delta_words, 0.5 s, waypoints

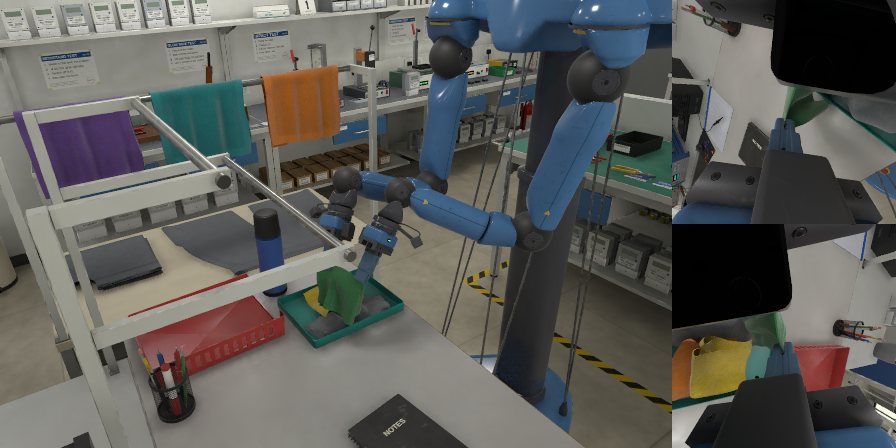R -53 645 1058, -26 82 -51, -47 -57 -67, 3. L 31 645 998, -45 81 -38, 47 58 66, 2. Base. Camera 834, -2 45 89, 100 5 0

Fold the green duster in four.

R left 40 away 40 tipnear 5 cw 13 tipleft 5 close 1 L left 60 away 30 tipnear 5 cw 13 tipleft 4 open 3 B500500500
